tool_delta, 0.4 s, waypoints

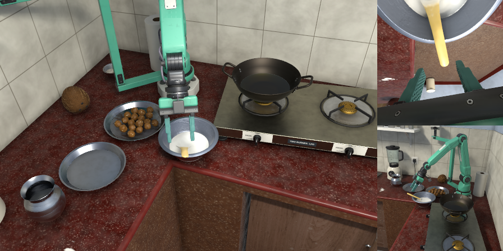R -59 712 772, 3 85 -52, 100 1 8, 57. Camera 867, -3 65 76, 100 5 0

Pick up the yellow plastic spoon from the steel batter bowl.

R500506504499499501500
